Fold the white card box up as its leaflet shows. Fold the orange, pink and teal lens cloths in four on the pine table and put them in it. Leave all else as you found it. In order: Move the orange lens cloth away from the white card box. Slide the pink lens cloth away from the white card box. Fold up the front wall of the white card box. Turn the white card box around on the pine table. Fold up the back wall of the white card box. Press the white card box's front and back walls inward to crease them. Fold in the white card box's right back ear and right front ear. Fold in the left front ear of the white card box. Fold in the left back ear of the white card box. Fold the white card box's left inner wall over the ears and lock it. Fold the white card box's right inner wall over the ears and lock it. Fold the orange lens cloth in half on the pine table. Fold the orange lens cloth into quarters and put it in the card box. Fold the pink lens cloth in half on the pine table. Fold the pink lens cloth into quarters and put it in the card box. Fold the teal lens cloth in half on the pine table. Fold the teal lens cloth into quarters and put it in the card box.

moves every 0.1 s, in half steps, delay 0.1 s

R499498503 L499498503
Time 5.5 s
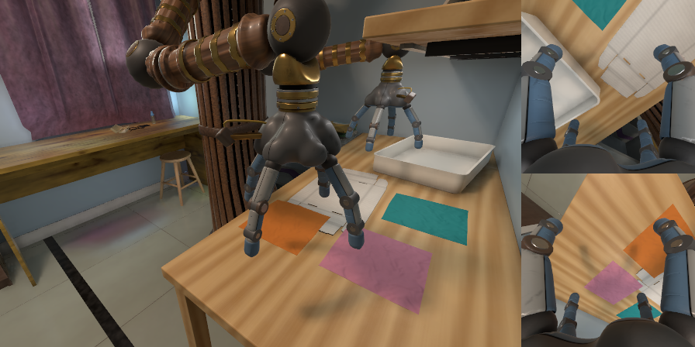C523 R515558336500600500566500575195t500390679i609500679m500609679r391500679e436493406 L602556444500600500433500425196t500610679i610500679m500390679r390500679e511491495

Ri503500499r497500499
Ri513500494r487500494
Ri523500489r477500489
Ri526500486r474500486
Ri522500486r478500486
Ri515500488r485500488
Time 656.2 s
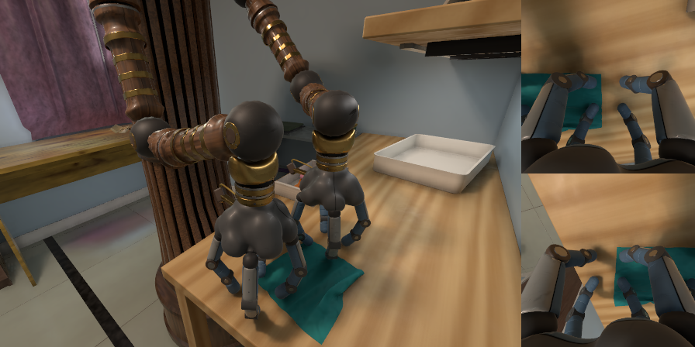C523 R496589326498600497599502489063t500459679i540501679m498542679r459500679e428538403 L536589357503600501511498599064t500542679i541499679m500459679r459500678e539515460

R486506517 L487508516m502498500
R486506517 L486506519
R486506517i505498502m502500500 L486506519
R486506519 L486506519i504502502
R486506519 L486506519
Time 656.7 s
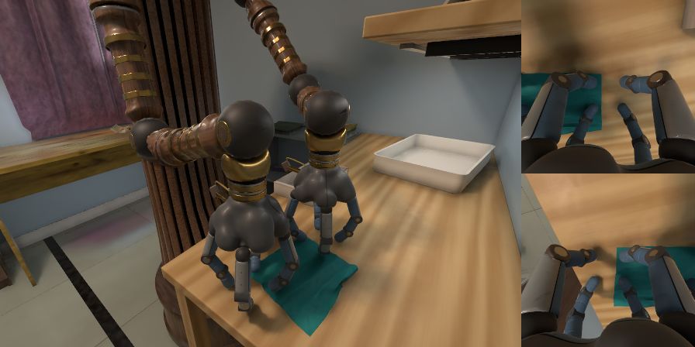C523 R493589329498600497599502489063t500459679i540501678m501541679r459500679e425539407 L533589361503600502511498599065t500542679i541500678m500458679r459500678e538517464

R486506519 L488508518m501500501
R486506517i506498502 L488506518
R486506517 L486506519i505502502
R486506519 L486508519
R486506519i507498502 L486508517i505501502
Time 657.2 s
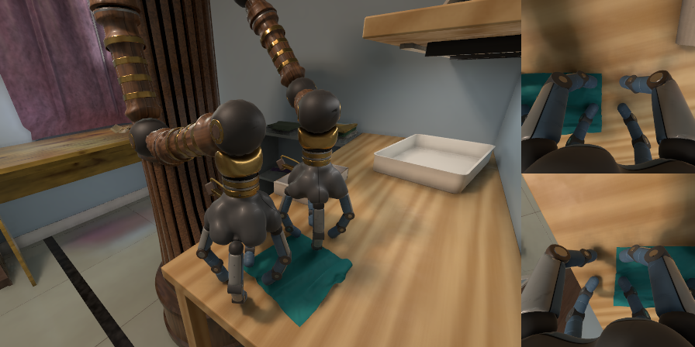C523 R490589333498600497599502489063t500459679i540500678m501541679r459500679e423540410 L530589365503600501511498599064t500542679i540500679m500458679r459500678e536520468

R486508517i507498502 L486508517
R486508517m500500501 L487506516i506501502
R486506519 L487506516
R488506518 L489508516
R489508516 L489508516
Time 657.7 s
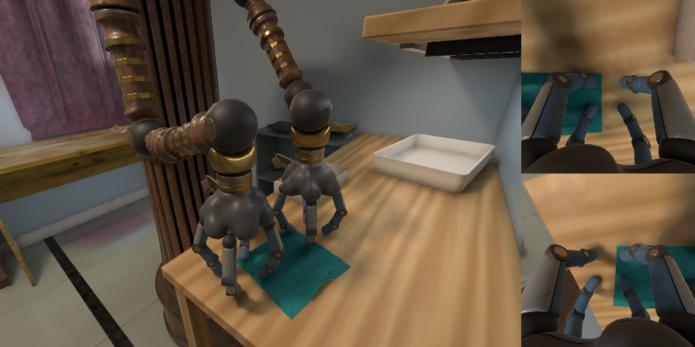C523 R488589336498600497599502489063t500459679i542500679m500542679r459500679e421540414 L527589368503600501511498599064t500542679i541500679m500458679r459500678e535522471

R489506516 L489506516
R489506516 L489506516i506501502m500500501
R490506513i505499502 L490508513
R490506513 L491508510
Ri504499502m502499500 L495506509
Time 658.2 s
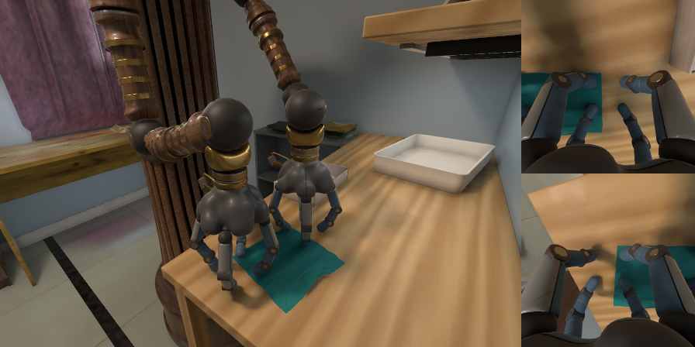C523 R486589339498600497599502489063t500459679i542500679m499541679r459500679e419541417 L525589370503600501511498599063t500542679i541500679m499459679r459500678e534524473

Lm501499500
L498508505
hold
Ri504499502
R498504505i503499502 L497502503
R497498503 L499498503
R499492503 L499492503
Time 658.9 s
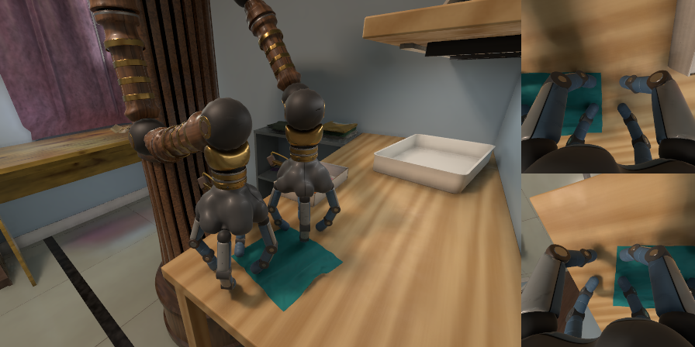C523 R485589339497600498599503489062t500459679i542500680m501541679r459500679e419541417 L525589371503600502511497599064t500542679i543500679m500459679r459500678e533524473

R499488503m499501500 L501488502i503501501
R501486502i499500500 L503486501i499500499
R502486499500500500500i497501499 L502486499i496499499
R507488495i497501498 L505488496i496499499
R509488490 L509488490
